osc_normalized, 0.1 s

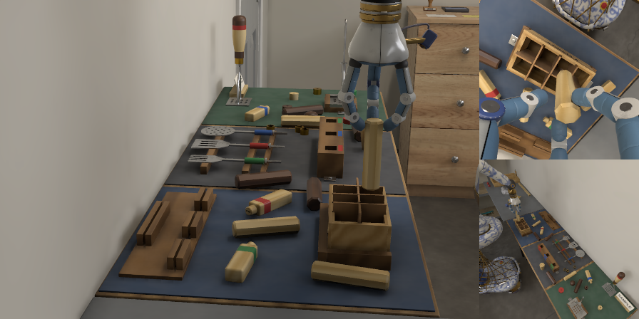R 388 15 211, 0 -2 -100, -2 100 -2, 31, tips 0 -22 146, 21 12 147, -21 12 147. Base. Camera 455 1135 512, 12 -94 -32, -99 -12 0

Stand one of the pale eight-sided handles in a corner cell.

[-0.006, 0.056, -0.032, -0.007, -0.003, 0.020, 0.77, 0.000, 0.000, 0.000, -0.006, -0.003, -0.001, 0.000, 0.000, 0.000, 0.000, 0.000, 0.000]
